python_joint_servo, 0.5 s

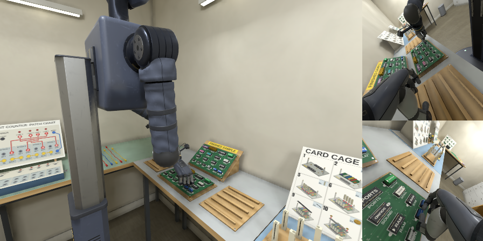R joints 6 -1 -54 76 -20 -109 139, 313 -63 28, 0 0 -100, 4 -100 0, 2, tips 18 34 105, 18 58 107, 6 43 72, -10 40 64, -21 39 58. L joints 36 56 -72 78 112 -50 -95, 417 297 93, 0 -1 -100, -1 100 -1, 32, tips 16 -15 108, 16 -79 109, 6 -44 74, -10 -40 66, -21 -39 59. Torso joints 929. Base. Camera -169 -650 506, 60 78 -18, 79 -61 0
right.servo_j([0.097, -0.022, -0.949, 1.322, -0.344, -1.902, 2.434])
right.gripper.move(0.002)
right.move_thumb(0.018, 0.034, 0.105)
right.move_index(0.018, 0.058, 0.107)
right.move_middle(0.006, 0.043, 0.072)
right.move_ring(-0.010, 0.040, 0.064)
right.move_little(-0.021, 0.039, 0.058)
left.servo_j([0.620, 0.982, -1.256, 1.353, 1.961, -0.867, -1.651])
left.gripper.move(0.032)
left.move_thumb(0.016, -0.015, 0.108)
left.move_index(0.016, -0.079, 0.109)
left.move_middle(0.006, -0.044, 0.074)
left.move_ring(-0.010, -0.040, 0.066)
left.move_little(-0.021, -0.039, 0.059)
torso.move(0.929)
base.move(0.000, 0.000, 0.000)

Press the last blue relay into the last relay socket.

right.servo_j([0.099, -0.031, -0.948, 1.298, -0.346, -1.888, 2.440])
right.gripper.move(0.000)
right.move_thumb(0.018, 0.039, 0.107)
right.move_index(0.020, 0.051, 0.108)
right.move_middle(0.006, 0.043, 0.074)
right.move_ring(-0.010, 0.040, 0.066)
right.move_little(-0.021, 0.039, 0.060)
left.move_thumb(0.015, -0.014, 0.109)
left.move_index(0.015, -0.079, 0.109)
